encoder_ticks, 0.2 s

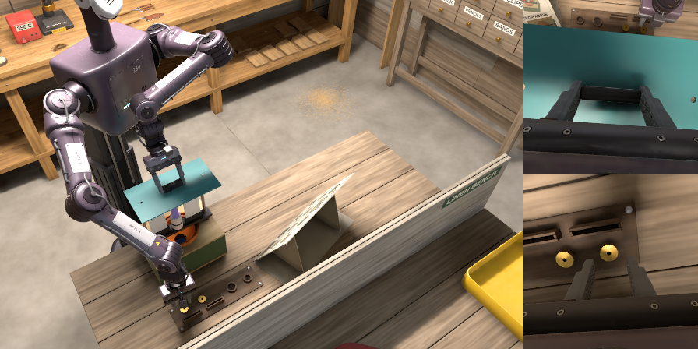R joints 63 36 -108 54 -50 1 -38, 510 -333 792, 0 0 -100, -50 -86 0, 40. L joints 108 -6 -104 114 -71 -16 5, 351 -118 1102, 38 -18 -91, -43 -91 0, 69. Torso joints 880. Base. Camera 1146 -819 2231, -36 58 -73, 85 52 -1
2767,2460,820,2658,1479,2060,1611,40,3272,1979,864,3348,1244,1870,2103,69,880,0,0,2048

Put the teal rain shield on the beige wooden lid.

2768,2459,820,2659,1477,2059,1612,40,3250,1945,839,3319,1263,1845,2105,60,880,0,0,2048
